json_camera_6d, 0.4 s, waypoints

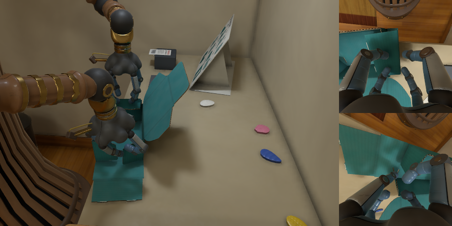R -153 120 974, 8 67 74, 37 -71 60, 16, tips 0 -1 179, 34 -1 133, 0 34 132, -34 0 132. L -171 -65 1202, -4 86 51, -70 -38 60, 57, tips 0 39 179, 36 -3 178, -1 -37 178, -39 0 179. Base. Camera 689, 3 -85 -53
{"right": {"position": [-0.153, 0.120, 0.974], "rotation": [-0.925, -0.225, 0.306, 0.371, -0.709, 0.600], "gripper": 0.016, "thumb": [0.000, -0.001, 0.179], "index": [0.034, -0.001, 0.133], "middle": [0.000, 0.034, 0.132], "ring": [-0.034, 0.000, 0.132]}, "left": {"position": [-0.171, -0.065, 1.202], "rotation": [-0.710, 0.335, -0.619, -0.703, -0.382, 0.600], "gripper": 0.057, "thumb": [0.000, 0.039, 0.179], "index": [0.036, -0.003, 0.178], "middle": [-0.001, -0.037, 0.178], "ring": [-0.039, 0.000, 0.179]}, "base": [0.000, 0.000, 0.000]}

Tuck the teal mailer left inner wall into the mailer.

{"right": {"position": [-0.167, 0.123, 0.968], "rotation": [-0.924, -0.227, 0.307, 0.373, -0.709, 0.599], "gripper": 0.013, "thumb": [0.000, 0.001, 0.178], "index": [0.035, -0.001, 0.132], "middle": [0.000, 0.035, 0.132], "ring": [-0.034, 0.000, 0.132]}, "left": {"position": [-0.171, -0.056, 1.209], "rotation": [-0.709, 0.355, -0.609, -0.704, -0.396, 0.589], "gripper": 0.063, "thumb": [0.000, 0.039, 0.179], "index": [0.038, -0.005, 0.180], "middle": [0.003, -0.043, 0.182], "ring": [-0.040, 0.000, 0.179]}, "base": [0.000, 0.000, 0.000]}
